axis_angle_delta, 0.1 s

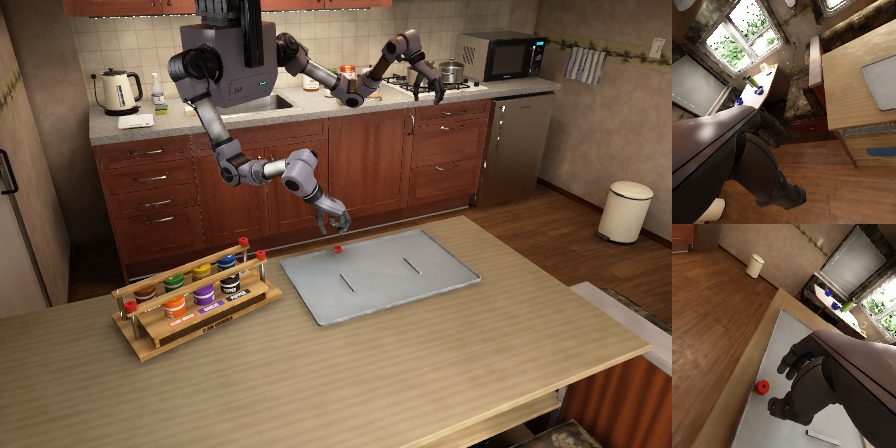R 548 -160 933, 1 0 -100, 64 77 1, 34, tips 15 22 124, 23 71 125, 5 71 125, -11 40 66, -27 38 59. L 539 459 1214, 0 0 -100, -100 -1 0, 66, tips 15 -6 125, 24 -88 125, 5 -87 126, -11 -40 66, -27 -38 59. Base. Camera 1322 -1231 1673, -51 72 -48, 81 58 1

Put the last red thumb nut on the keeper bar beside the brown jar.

right position: 0.8 1.3 -2.8; rotation: -0.42 0.00 -0.91 0.2; thumb: 0.0 0.0 0.0; index: 0.0 0.0 0.0; middle: 0.0 0.0 0.0; ring: 0.0 0.0 0.0; little: 0.0 0.0 0.0
left position: 0.0 0.0 0.0; thumb: 0.0 0.0 0.0; index: 0.0 -0.1 0.0; middle: 0.0 0.0 -0.1; ring: 0.0 0.0 -0.1; little: 0.0 0.0 0.0
